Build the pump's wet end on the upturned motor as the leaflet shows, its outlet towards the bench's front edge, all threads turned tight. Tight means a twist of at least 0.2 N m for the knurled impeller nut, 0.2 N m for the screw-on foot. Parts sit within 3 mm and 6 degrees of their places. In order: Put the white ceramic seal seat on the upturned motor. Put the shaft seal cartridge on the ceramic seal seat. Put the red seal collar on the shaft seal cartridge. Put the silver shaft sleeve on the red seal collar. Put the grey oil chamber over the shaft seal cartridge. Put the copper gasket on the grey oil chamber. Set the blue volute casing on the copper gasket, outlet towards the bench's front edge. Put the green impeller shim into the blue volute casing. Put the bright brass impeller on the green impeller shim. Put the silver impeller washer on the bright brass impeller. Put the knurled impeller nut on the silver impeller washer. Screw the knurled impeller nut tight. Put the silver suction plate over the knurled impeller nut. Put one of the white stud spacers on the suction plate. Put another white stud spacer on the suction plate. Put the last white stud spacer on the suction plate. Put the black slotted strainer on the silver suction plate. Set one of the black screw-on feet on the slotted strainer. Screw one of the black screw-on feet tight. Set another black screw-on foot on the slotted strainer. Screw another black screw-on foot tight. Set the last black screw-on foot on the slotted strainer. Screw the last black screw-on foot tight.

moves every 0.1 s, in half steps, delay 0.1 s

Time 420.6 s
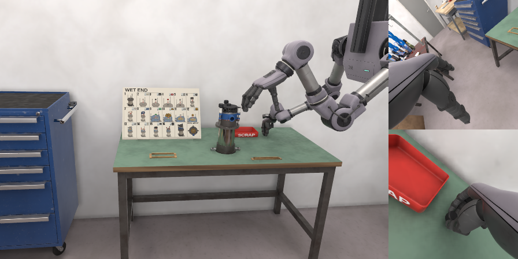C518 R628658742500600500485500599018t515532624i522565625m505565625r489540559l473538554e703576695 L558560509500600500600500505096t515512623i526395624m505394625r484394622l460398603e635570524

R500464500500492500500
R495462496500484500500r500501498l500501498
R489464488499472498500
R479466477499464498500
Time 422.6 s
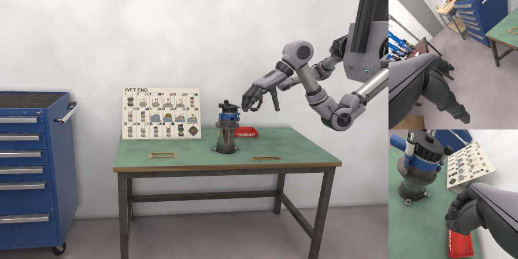C518 R594604698500600501402500521017t515532624i522565625m505565625r488543555l472540551e697549719 L558560509500600500600500505096t515512623i526395624m505394625r484394622l460398603e635570524

R451432431498460501500
R453442435499460498500t502519494
R451450436499460498500
R453458439500460500500
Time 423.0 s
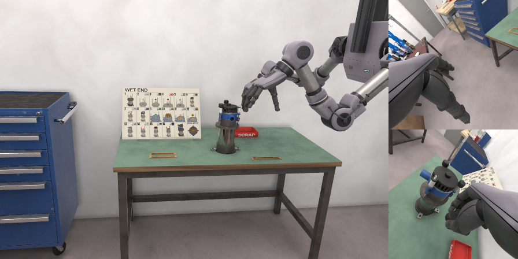C518 R584591684500600500400500492018t515532624i522565625m505565625r488543555l472540551e686561711 L558560509500600500600500505096t515512623i526395624m505394625r484394622l460398603e635570525

R455464443500460500500
R457474446500460500500
R457480451500460500500
R459486454500460500500t502521493i499490497
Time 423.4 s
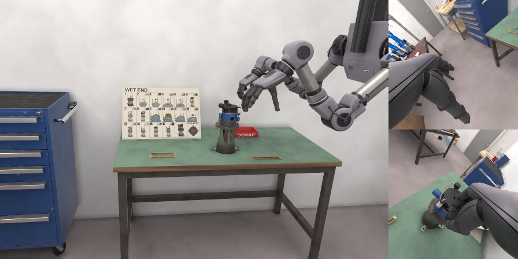C518 R575584672500600500407500464018t515532624i522565625m505565625r488543555l472540551e669574696 L558560509500600500600500505096t515512623i526395624m505394625r484394622l460398603e635570525

R465492460500460500500t503523491i499489496m500488495
R470498466500460500500t503526490i499487496m500487494
R474500473500460500500t503527489m500486494
R481500481500464500500
